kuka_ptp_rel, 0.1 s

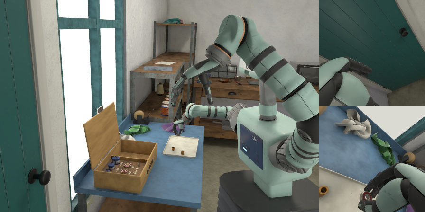R joints -43 58 48 118 71 -78 68, 247 -627 95, 0 -1 -100, 65 -76 0, 15, tips 13 25 105, 18 52 105, 3 52 105. L joints 141 79 -78 80 145 -126 78, 465 289 569, 0 0 -100, -100 0 0, 81, tips 13 10 103, 18 -89 104, 3 -90 105. Torso joints 221. Base. Camera 683 955 758, -19 -94 -28, -98 19 3

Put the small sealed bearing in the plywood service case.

R: PTP_REL {A1 1.02, A2 2.08, A3 -1.02, A4 1.39, A5 0.61, A6 -0.97, A7 2.02}
R: GRIP(0.2)
